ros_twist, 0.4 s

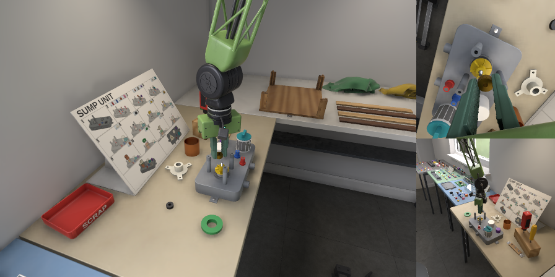R 755 21 110, 0 0 -100, 50 87 0, 20. Camera 386 480 546, 56 -63 -53, -75 -66 -2

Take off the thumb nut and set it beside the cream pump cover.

twist: {linear: {x: 0.086, y: 0.119, z: 0.004}, angular: {x: 0.00, y: 0.00, z: -1.14}}
gripper: {position: 0.011}
